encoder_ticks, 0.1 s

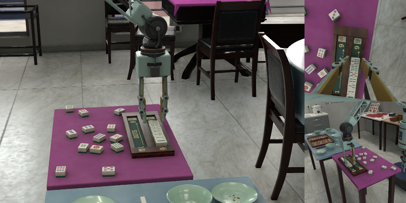R joints -37 64 67 0 49 -78, 818 601 59, 0 0 -100, 90 43 0, 55. Torso joints 161. Base. Camera 1344 -1051 736, -29 90 -34, 95 31 0
1623,2779,2806,2045,2605,1159,55,161,0,0,2048

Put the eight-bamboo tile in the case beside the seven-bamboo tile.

1614,2760,2834,2045,2596,1220,55,161,0,0,2048
